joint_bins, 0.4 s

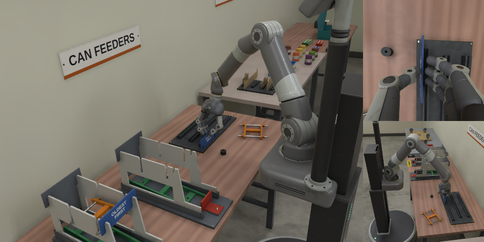R joints 30 30 8 108 5 52 -53, 562 -136 879, 10 27 -96, 99 3 11, 8, tips 0 -18 175, 30 16 178, 0 14 178, -30 16 177. Torso joints 708. Base. Camera -256 1161 1748, 54 -70 -46, -81 -58 -7

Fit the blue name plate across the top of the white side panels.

127 131 128 129 129 122 129 0 128 132 129 128 124 129 128 125 128 128 125 129 128 128 128 128
